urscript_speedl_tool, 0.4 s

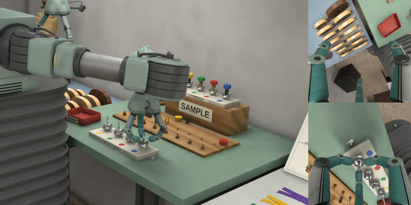R -13 516 1273, 0 100 0, -95 0 32, 30, tips 0 -25 133, 19 10 132, -20 10 133. L -344 299 1701, 0 100 0, 67 0 -75, 142, tips 0 82 147, 71 -41 147, -71 -41 147. Base. Camera 559, 1 30 95, 100 -4 0

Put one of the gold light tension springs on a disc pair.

speedl(in_tool([0.000, 0.000, -0.097, 0.00, 0.00, 0.00]), a=5) # right
rq_move(171) # right
set_thumb([0.000, -0.007, 0.000]) # right
set_index([0.013, 0.008, 0.000]) # right
set_middle([-0.011, 0.009, 0.000]) # right
speedl(in_tool([0.000, 0.000, 0.000, 0.00, 0.00, 0.00]), a=5) # left
rq_move(0) # left
set_thumb([0.000, 0.000, 0.000]) # left
set_index([0.000, 0.000, 0.000]) # left
set_middle([0.000, 0.000, 0.000]) # left
set_base([0.000, 0.000, 0.000])
